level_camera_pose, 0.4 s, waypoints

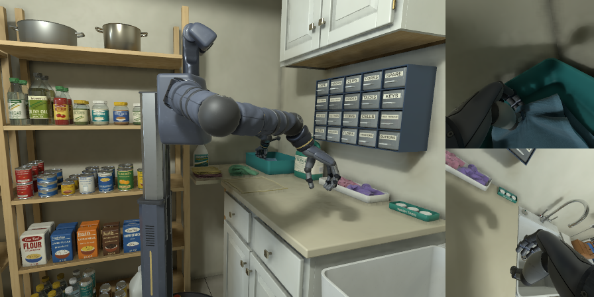R 315 224 801, -1 100 0, 100 1 -4, 31, tips 15 24 124, 21 70 125, 4 70 125, -13 70 122, -28 72 109. L 315 335 1898, 13 97 18, 30 14 -94, 1, tips 14 -40 123, 21 -58 124, 4 -56 127, -13 -52 122, -28 -54 109. Base. Camera 1286, 0 13 99, 100 -1 0
R579556450499600500600501496031t500500500i500500500m500500500r500500500l500500500 L579584724513597518530514406001t500500500i500500500m500500500r500500500l500500500 B500500500

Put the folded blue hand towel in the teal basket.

R579556450500600500600500497031l500501500 L579584726510596525531521407000t502490496i500505498m500506497l500499500
